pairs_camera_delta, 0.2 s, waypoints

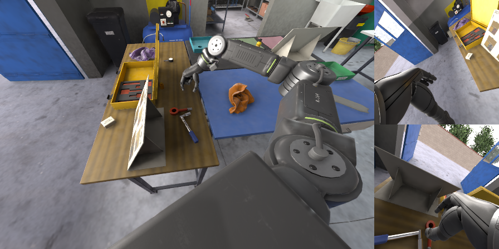R 9 -164 577, -6 73 69, -98 -16 8, 24, tips 13 14 105, 13 65 106, 5 37 63, -8 33 56, -18 33 51. L -522 123 148, 0 59 81, 52 69 -51, 81, tips 13 10 103, 18 -89 104, 3 -89 105, -11 -90 102, -24 -88 86. Base. Head -31 54. Camera 1414, 0 -59 -81

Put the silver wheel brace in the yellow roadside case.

R: position x=+1 y=+22 z=+55 rotation rx=-6.6 ry=+7.3 rz=+13.8 grip=-3 thumb thumb_x=+0 thumb_y=+1 thumb_z=+0 index index_x=+0 index_y=-3 index_z=+0 middle middle_x=+0 middle_y=+0 middle_z=+1 ring ring_x=+0 ring_y=+0 ring_z=+0 little little_x=+0 little_y=+0 little_z=+0 | L: position x=+0 y=+0 z=+0 rotation rx=+0.0 ry=+0.1 rz=-0.1 | base forward=+0 left=+0 turn_left=+0.0
